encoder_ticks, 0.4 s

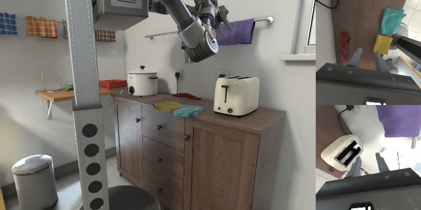R joints 35 6 -30 120 -8 -106 -52, 594 -121 1225, 75 -1 -66, 66 0 75, 42. L joints 94 14 -112 91 -69 5 95, 529 118 1080, -2 -1 -100, -95 -31 2, 39. Torso joints 945. Base. Camera -175 -904 1080, 41 88 -23, 90 -43 -1
2445,2117,1702,3419,1958,841,1461,42,3118,2209,779,3087,1265,2102,3128,39,945,0,0,2048

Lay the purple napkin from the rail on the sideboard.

2559,2104,1656,3325,1946,802,1568,42,3237,2166,761,3122,1248,2095,3203,44,942,0,0,2048
